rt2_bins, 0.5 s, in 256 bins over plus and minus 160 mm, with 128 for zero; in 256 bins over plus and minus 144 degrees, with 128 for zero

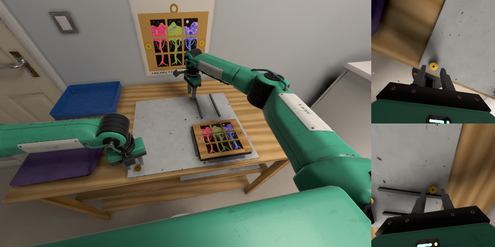R 786 -160 58, -1 1 -100, 95 32 0, 38. L 390 140 58, 0 2 -100, 24 -97 -2, 38. Base. Head -10 49. Camera 133 -13 555, 65 -11 -75, -17 -99 0

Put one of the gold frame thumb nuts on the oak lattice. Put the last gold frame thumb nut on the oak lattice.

0 127 128 116 128 128 128 167 128 127 116 128 128 128 167 128 128 128 128 128
